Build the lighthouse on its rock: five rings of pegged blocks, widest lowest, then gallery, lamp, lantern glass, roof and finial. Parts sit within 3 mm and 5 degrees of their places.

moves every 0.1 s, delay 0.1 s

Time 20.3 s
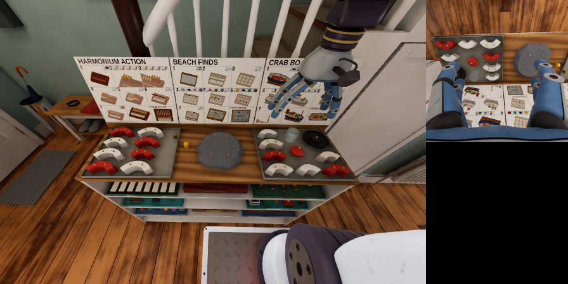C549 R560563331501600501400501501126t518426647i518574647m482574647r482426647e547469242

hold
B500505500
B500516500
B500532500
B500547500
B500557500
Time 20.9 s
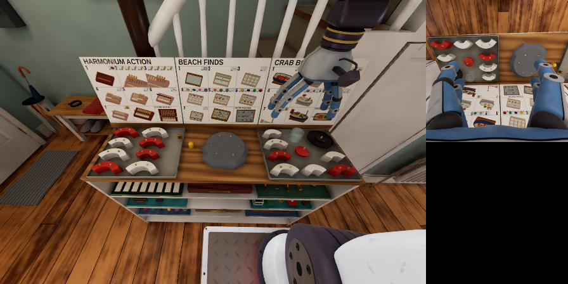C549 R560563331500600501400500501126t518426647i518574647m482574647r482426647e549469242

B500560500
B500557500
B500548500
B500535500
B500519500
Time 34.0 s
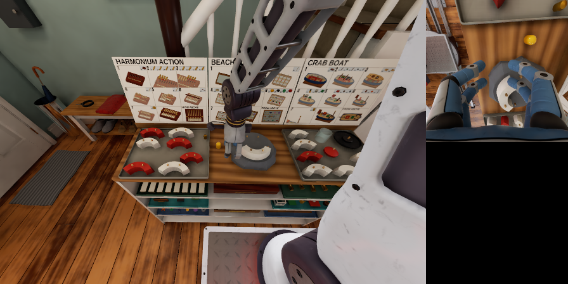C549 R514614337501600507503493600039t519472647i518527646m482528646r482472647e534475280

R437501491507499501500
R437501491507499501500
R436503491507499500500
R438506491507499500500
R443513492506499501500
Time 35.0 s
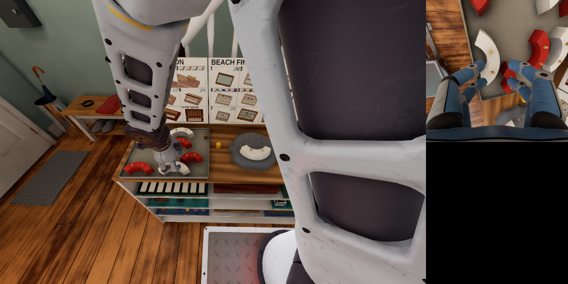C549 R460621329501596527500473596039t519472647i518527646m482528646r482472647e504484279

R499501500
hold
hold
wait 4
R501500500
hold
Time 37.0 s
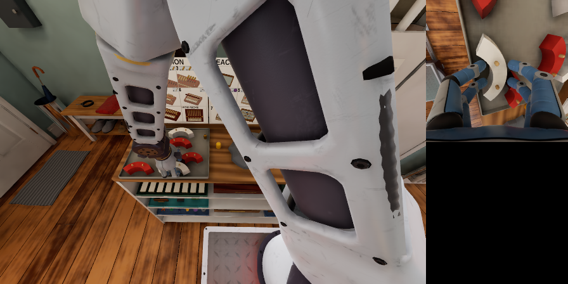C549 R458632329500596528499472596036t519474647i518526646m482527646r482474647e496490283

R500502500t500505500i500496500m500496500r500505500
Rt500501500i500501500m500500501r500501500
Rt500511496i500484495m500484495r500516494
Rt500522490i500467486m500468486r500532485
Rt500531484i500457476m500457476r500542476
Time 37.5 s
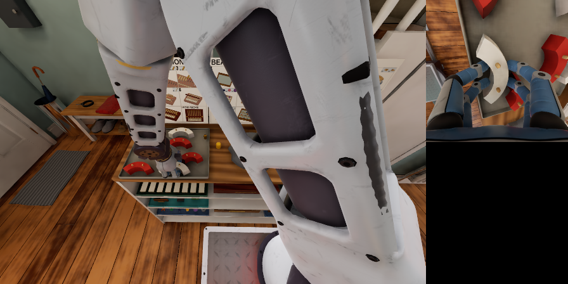C549 R458633329500596528499472596026t519480646i518522646m482522646r482480646e495490284

Rt500527487i500461480m500462480r500537480
Rt500520491i500470487m500470487r500529487
R500499500m500471487
R500493500
R501485501
R506470502500502500500
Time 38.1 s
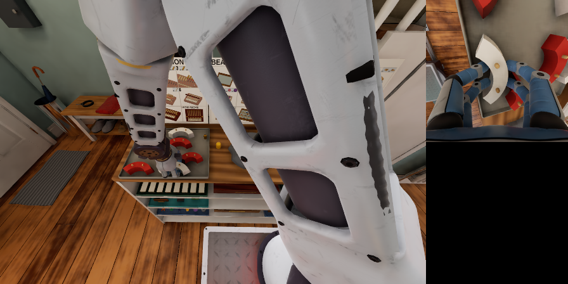C549 R458632329500596528499472596025t518480646i518522646m482522646r482480646e496490284

R515458505500505499500
R529455509500509500500t500524489i500467484m500467484r500533484
R543462514500514500500t500526487i500463481m500463481r500537480
R555475518500518500500t500529485i500460477m500460477r500540477
R560488520500520499500
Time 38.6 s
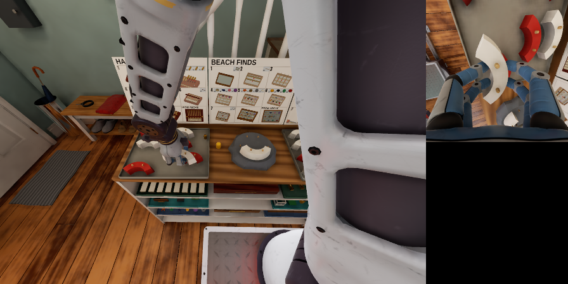C549 R470614333503596528511472595025t518480646i518522646m482522646r482480646e512480277

R564497520499520499500i500460478
R564499520500521499500
R564499521500521499500
R563500521500521499500
R564500521500521500500
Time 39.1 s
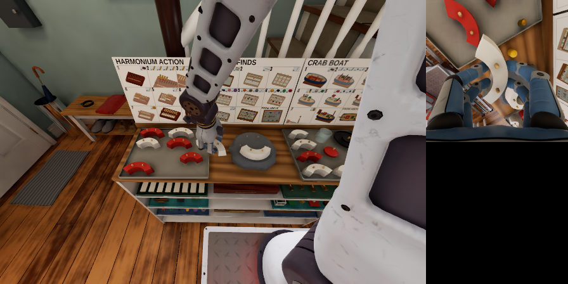C549 R502611343512596524544473586025t518480646i518521645m482521645r482480646e526476279

R564500521500521500500
R564499522500521499500
R564499522500520499500
R564500522500520499500
R561501521500520499500
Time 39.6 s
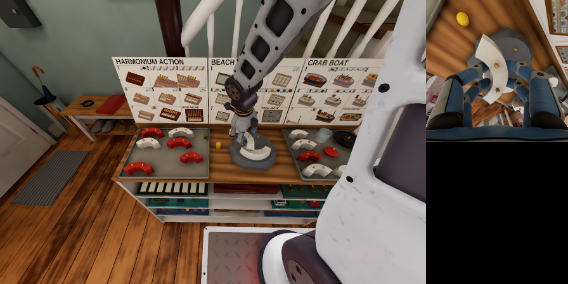C549 R538611354520597516574474562025t518480646i518521645m482521645r482480646e540477286

R552505518500517499500
R541509514501514499500
R526517510501509499500
R513523505
R504522502
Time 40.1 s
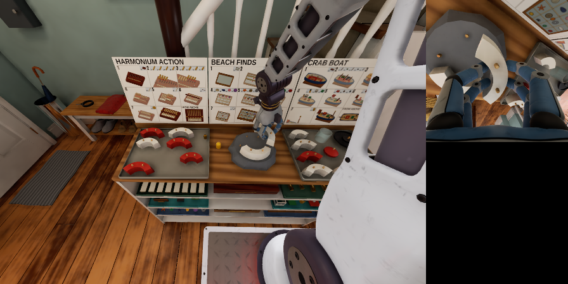C549 R560616361524597511587474543025t518480646i518521645m482521645r482480646e546482297

R501516500
R500507500500500500500
hold
R500500500
hold
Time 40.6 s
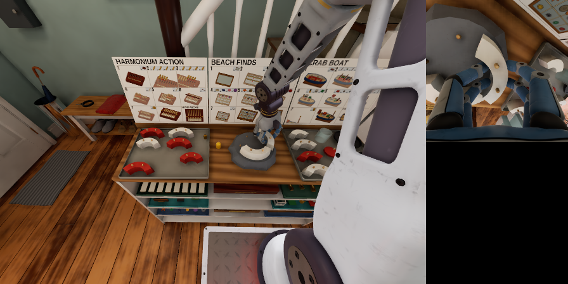C549 R560621362524596511587474542025t518480646i518521645m482521645r482480646e546484300

hold
hold
R499501500500500501500
R498502499500501503500
R498503499499501503500
R498503499499500503500
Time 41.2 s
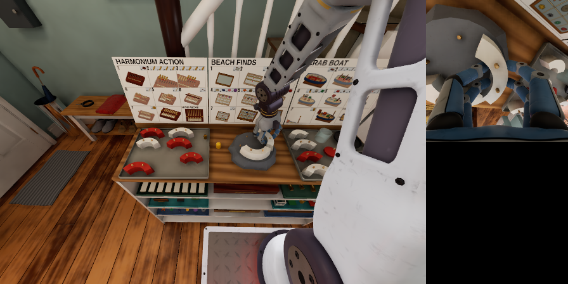C549 R560622362522597511587475542025t518480646i518521645m482521645r482480646e546484300

R498504500
R499504500500500501500
R500505500
R500505500
R500505500
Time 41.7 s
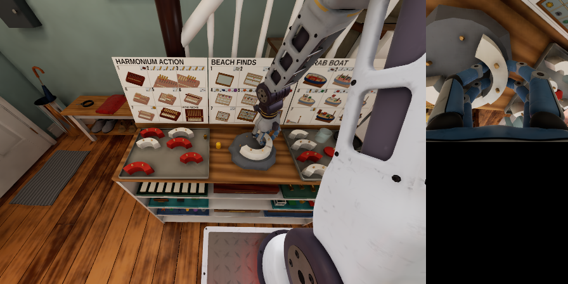C549 R559624361520598510588478542025t518480646i518521645m482521645r482480646e547485302

R500505500
Rt501529485i499461479m499460478r499540477
Ri499461479m499460478r499540477
Ri499461479m499460478r499540477
Ri499461479m499460478r499540477
Ri499461479m499460478r499540477
Ri499461479m499460478r499540477
Rt500523490i499469486m499469486r499532485
Rt500508497i500489496m500488496r500512496
R500500500t500499500i500500501m500500501r500500501
Ri500501500m500501500r500499500
hold
Rt500500499i500500499m500500499r500500499
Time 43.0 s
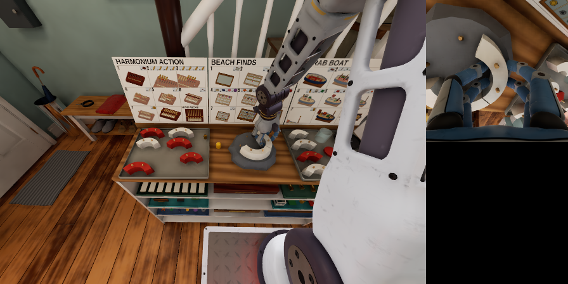C549 R559626361520598510588478542029t518478646i518524646m482524646r482478646e547485303

Rt500498500i500502500m500502500r500498500
Rt500496500i500503500m500503500r500496500
Rt500496500i500503500m500503500r500496500
R500499500i500502500m500502500
R500493500r500498500
R500486500t500499501i500501501m500501501
R498475500
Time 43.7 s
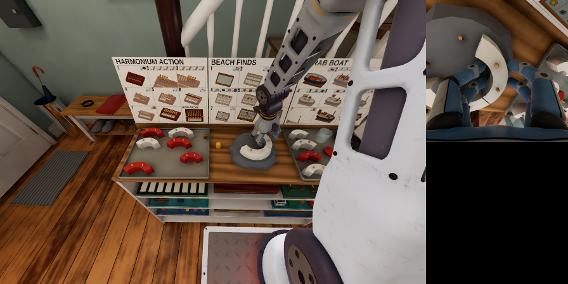C549 R559625361520598510588478542037t518474646i518527646m482527646r482474646e547485302

R494470501500498500500
R483474503500494500500t500499500r500499500
R471486506500490499500
R455495509500486499500
R444498511500482499500
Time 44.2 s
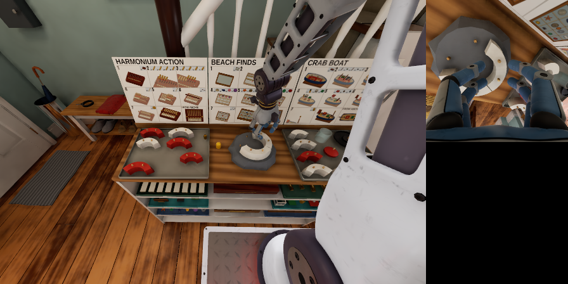C549 R550613363519597512583477551040t518472647i518528647m482528647r482473646e542480294

R438500512500480500500
R437500512501480500500
R436501512501479500500
R436501512501479500500
R436501513501479500500
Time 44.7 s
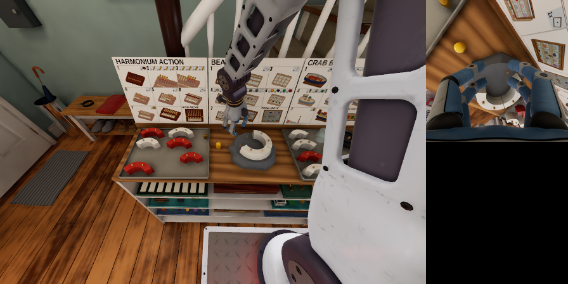C549 R522613369516597519563475574040t518472647i518528647m482528647r482472646e531483296

R436500513501479500500
R436500512501479500500
R436501512501479500500
R436504513501479500500
R437507513501480501500
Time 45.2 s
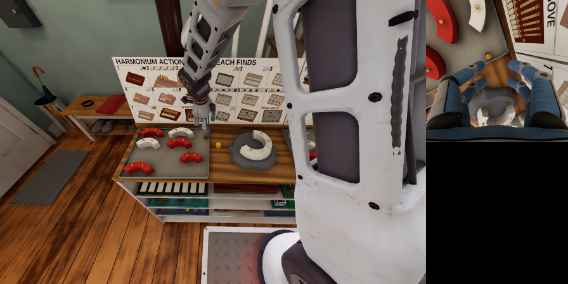C549 R489613375509596525532474591040t518472647i518528647m482528647r482472646e517488299

R442514511501481501500
R450520509501484501500
R465519507500488500500
R479513505500493500500
R490507503501496501500
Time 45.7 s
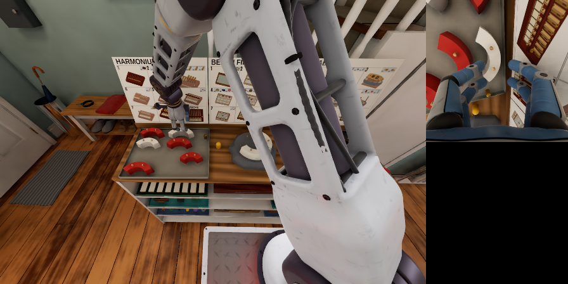C549 R461620380502596527503473596040t518472647i518528647m482528647r482472646e503499305

R495504501
hold
hold
hold
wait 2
R501503500
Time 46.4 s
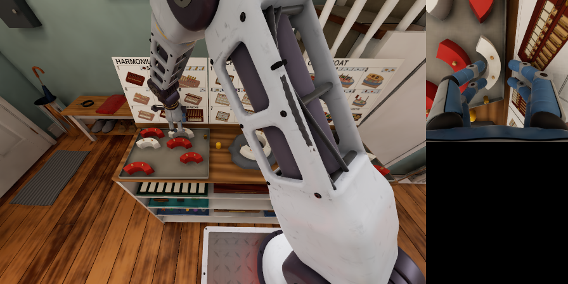C549 R458622381500596528500472596040t518472647i518528647m482528647r482472646e501500306

R501507500499499500500
R501513500
R500517500500500500500
R500520499
R500519499t500502500i500498500m500498500r500501500
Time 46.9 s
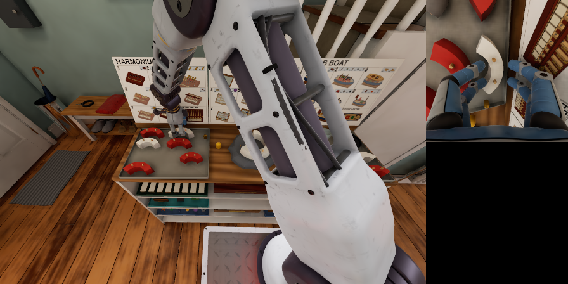C549 R459629381500596527500473596040t518472647i518528647m482528647r482472646e500503308

R500515500t500505500i500495500m500495500r500504500
R500511500t500505500m500495500
Rt500505500i500495500m500495500r500504501
Rt500505500i500495500m500495500r500504501
Rt500502500i500499500m500499500r500504500
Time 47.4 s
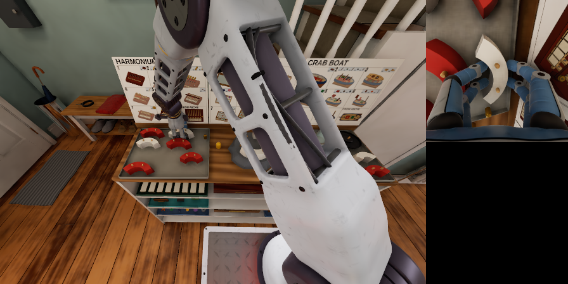C549 R459633381500596527500473596030t518478647i518523647m482523647r482477647e499506310

Rt500506498i500491497m500491497r500508497
Rt500518493i500474489m500474489r500524490
Rt500528487i500460479m500460479r500538480
Rt500531484i500457475m500457475r500541476
Ri500458476m500458476
R500500500
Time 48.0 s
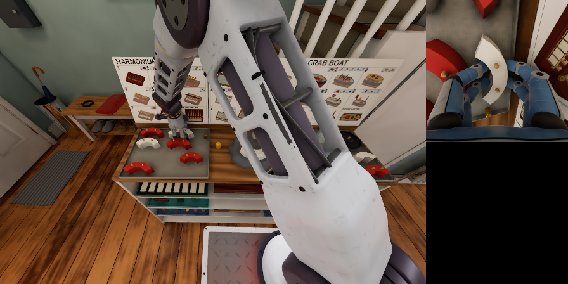C549 R459633381500596527500473596025t518480646i518521646m482521646r482479646e499506310

R500494500
R501487500
R505474499500498500500
R512466498500495500500
R526469494500491500500
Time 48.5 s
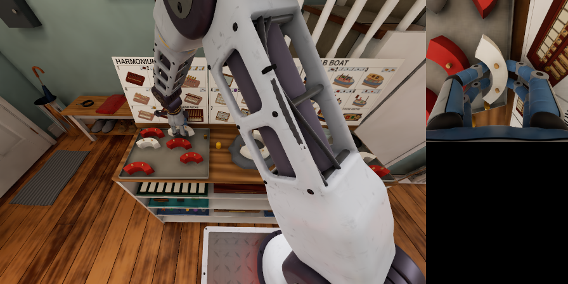C549 R460626380499596527498473596025t518480646i518521646m482520646r482479646e500503308

R539479491499486500500
R552489489499482500500
R559496488500479500500
R561500486500478500500
R560500486499477500500
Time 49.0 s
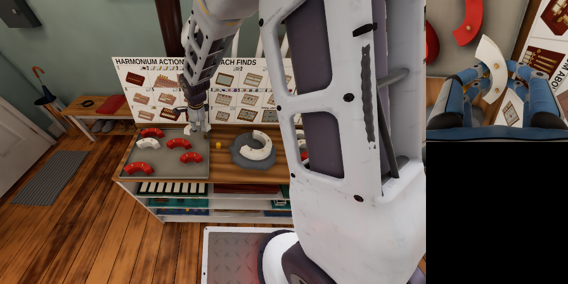C549 R486619375491596526467473590025t518480646i518521646m482520646r482479646e520488301

R560499487499477499500
R560499487500478499500
R560499487500478499500
R561500487499477500500
R557501488499478500500
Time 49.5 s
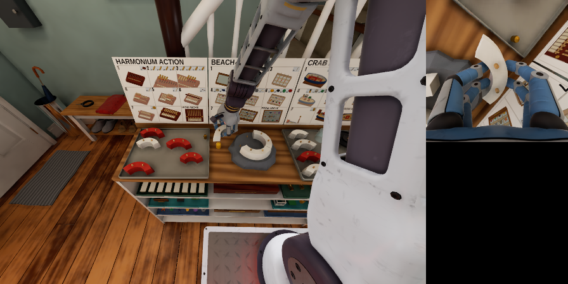C549 R514618369483596521438473574025t518480646i518521646m482520646r482479646e534484299

R551502489500480500500
R536505491500485499500
R523507495500491499500
R511506497500495499500
R506504499
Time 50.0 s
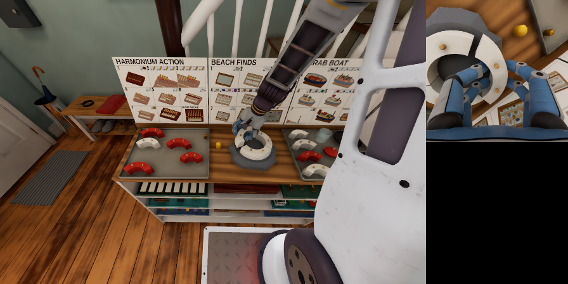C549 R533621364479596515421474555025t518480646i518521646m482520646r482479646e547483299

hold
hold
hold
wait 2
R501501499499500499500
R502503499499500498500
